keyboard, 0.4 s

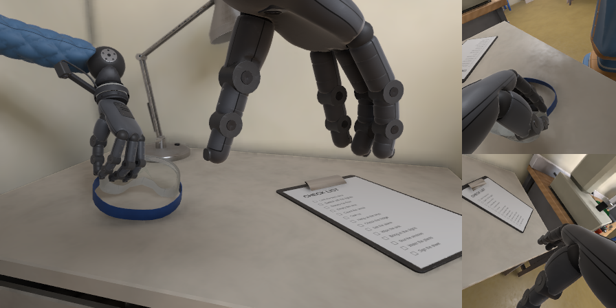R 47 57 254, 0 100 0, 94 0 34, 96, tips 17 -13 122, 29 106 124, 6 107 125, -18 107 121. L -234 193 584, -31 93 -21, -83 -16 54, 8, tips 18 -32 122, 24 -52 123, 6 -61 124, -15 -72 120. Camera 257, 0 26 96, 100 -1 0

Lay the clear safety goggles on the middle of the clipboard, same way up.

L> d13 r26 s1 x8 thumb 0 3 2 index 0 -1 1 middle 0 1 1 ring 0 1 0
